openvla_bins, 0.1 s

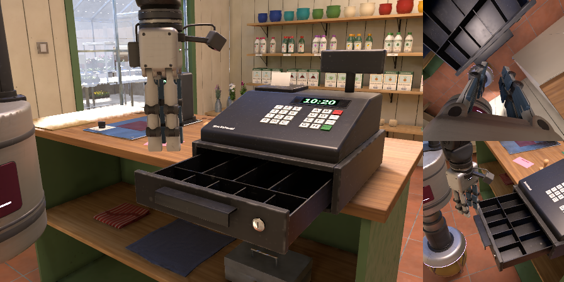R -72 -11 560, 1 97 25, -2 25 -97, 35. Camera 1219, -2 -97 -25

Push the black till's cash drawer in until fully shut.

128 137 126 127 114 124 1
